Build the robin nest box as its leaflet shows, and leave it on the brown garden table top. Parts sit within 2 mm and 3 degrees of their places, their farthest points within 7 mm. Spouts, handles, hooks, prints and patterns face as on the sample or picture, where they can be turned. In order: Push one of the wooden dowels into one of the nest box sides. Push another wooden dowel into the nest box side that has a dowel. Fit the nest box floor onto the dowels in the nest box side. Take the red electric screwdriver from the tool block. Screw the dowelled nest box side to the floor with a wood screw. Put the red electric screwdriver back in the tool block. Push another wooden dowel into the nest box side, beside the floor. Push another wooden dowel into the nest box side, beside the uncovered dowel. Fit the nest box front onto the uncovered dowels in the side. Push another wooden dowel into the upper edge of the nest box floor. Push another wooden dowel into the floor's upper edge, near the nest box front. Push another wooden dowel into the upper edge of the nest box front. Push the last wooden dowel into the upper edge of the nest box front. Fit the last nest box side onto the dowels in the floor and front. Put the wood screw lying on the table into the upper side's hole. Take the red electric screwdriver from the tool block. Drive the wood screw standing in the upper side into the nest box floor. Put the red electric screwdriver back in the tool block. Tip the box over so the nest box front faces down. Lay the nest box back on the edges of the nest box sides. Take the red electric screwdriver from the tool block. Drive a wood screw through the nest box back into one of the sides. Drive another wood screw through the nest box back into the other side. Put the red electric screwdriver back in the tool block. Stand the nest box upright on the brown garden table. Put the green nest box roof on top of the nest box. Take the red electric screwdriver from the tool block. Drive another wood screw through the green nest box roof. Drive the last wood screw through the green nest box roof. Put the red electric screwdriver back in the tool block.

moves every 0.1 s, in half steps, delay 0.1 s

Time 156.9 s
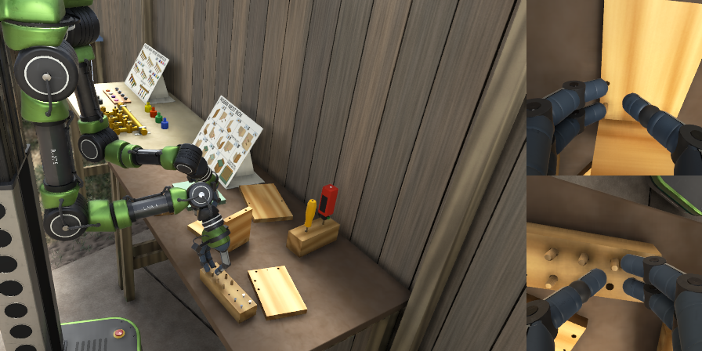C528 R484715496500600500420500560012t500485645i512514647m488514647e389663477 L472706554507599491568501573013t500516645i512486647m488486647e377661578

hold
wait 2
R498500501
hold
hold
Rt500504500i500495500m500495500
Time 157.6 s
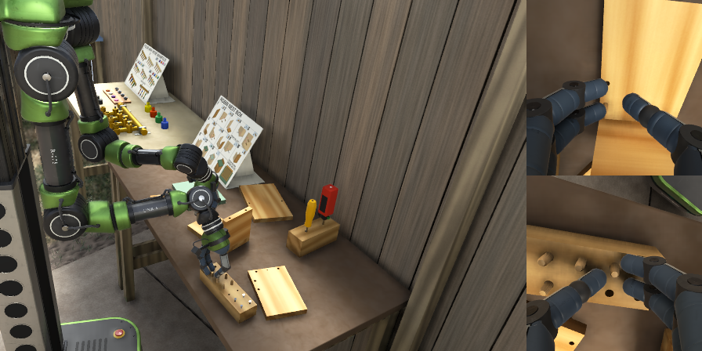C528 R484717496500600500420500560012t500485645i512514647m488514647e389663477 L472706554507599491568501573013t500516645i512486647m488486647e377661578

hold
Rt500505500i500494500m500495500
Rt500505500i500494500m500495500
Rt500505500i500494500m500495500
Rt500501500i500498499m500499500
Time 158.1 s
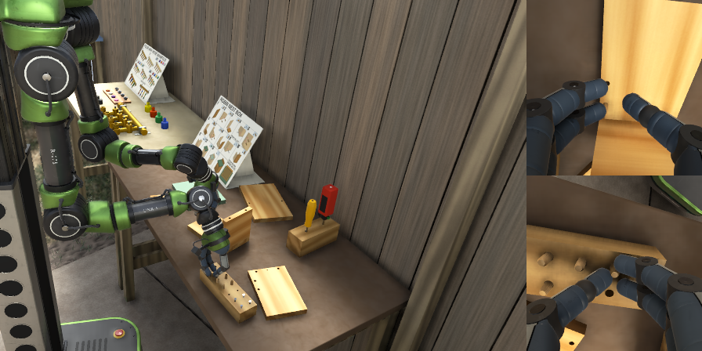C528 R484717496500600500420500560001t500490646i512508647m488508647e389663477 L472706554507599491568501573013t500516645i512486647m488486647e377661578

hold
Rt500500499
hold
hold
hold
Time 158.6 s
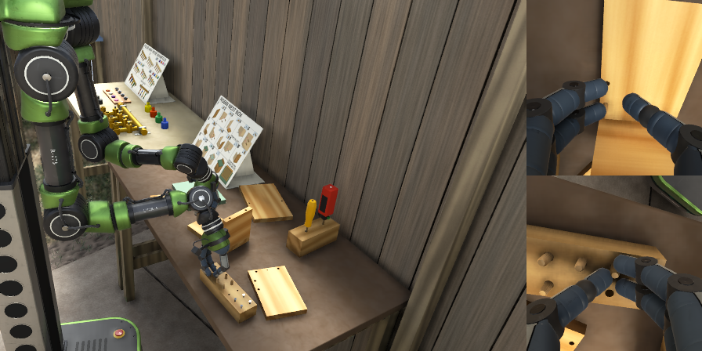C528 R484717496500600500420500560001t500490645i512508647m488508647e389663477 L472706554507599491568501573013t500516645i512486647m488486647e377661578

R498492501 L497494519494498500500
R498484501 L496490538489494500500
R498460501 L495484569481490501500
R496438506 L493480591475486501500
R491424521505498502500 L492476606468484502500
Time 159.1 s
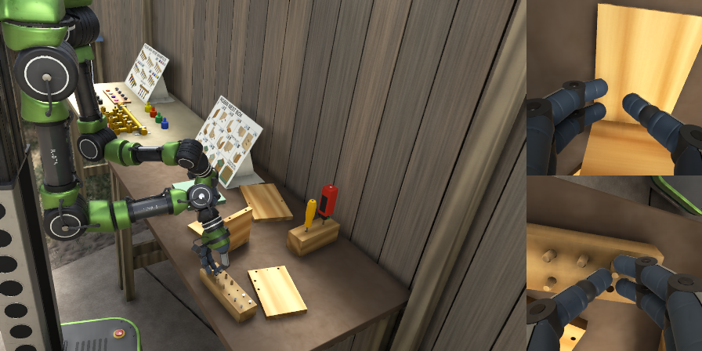C528 R484713496500600500420500560001t500490645i512508647m488508647e389663477 L472705561507598484565508576013t500516645i512486647m488486647e374662580

R482424541513494506500 L491474613467484502500
R466438571518488508500 L490476607468484502500
R449454600520482507500 L492478594473486502500
R431474620516474502500 L492484574479488502500
R422490629509466496500 L494486556486492501500
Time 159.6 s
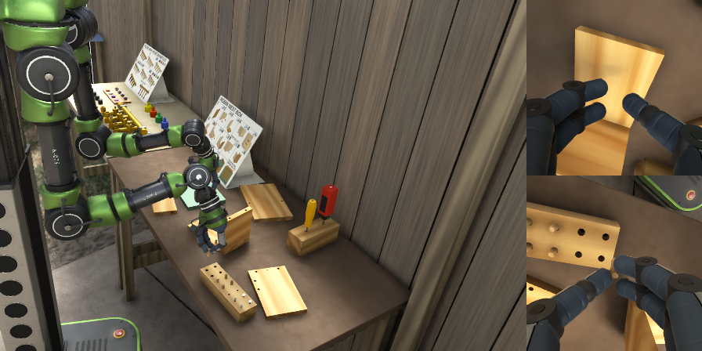C528 R479702508496600509416492554001t500490645i512508647m488508647e389663477 L470701579509594466558523578013t500516645i512486647m488486647e371662584

R428508634501460491500 L495490536
R445522638495458487500 L497494519496498500500
R479534639489460487500
R514542639486464491500
R539544622486474497500
